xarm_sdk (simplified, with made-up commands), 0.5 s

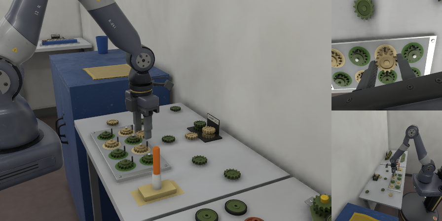R 395 -123 871, 0 0 -100, -5 -100 0, 42. Base. Camera -113 -849 1275, 59 72 -36, 77 -64 -1
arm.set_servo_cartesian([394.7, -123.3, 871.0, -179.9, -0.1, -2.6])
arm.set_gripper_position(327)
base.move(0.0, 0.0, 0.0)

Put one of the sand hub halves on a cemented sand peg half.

arm.set_servo_cartesian([387.9, -117.2, 855.7, -180.0, 0.5, -2.4])
arm.set_gripper_position(250)
base.move(0.0, -0.1, 0.0)
